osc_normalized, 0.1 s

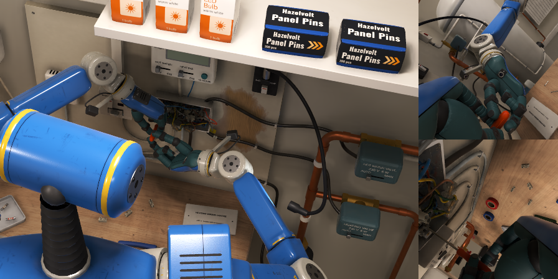R 594 -83 296, 36 84 41, 7 42 -91, 4, tips 15 34 124, 16 61 125, 7 45 62. L 614 -82 302, 15 -15 -98, 18 98 -12, 0, tips 17 -37 124, 16 -55 125, 6 -44 63. Camera -590 -215 1515, 70 0 -71, 6 -100 6

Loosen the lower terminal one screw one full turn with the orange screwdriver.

[0.002, 0.000, -0.004, 0.093, -0.019, 0.001, 0.87, 0.000, 0.000, 0.000, 0.000, 0.000, 0.000, 0.000, 0.000, 0.000, 0.000, 0.000, 0.000, -0.097, 0.016, -0.001, 1.00, 0.000, 0.000, 0.000, 0.000, 0.000, 0.000, 0.000, 0.000, 0.000]
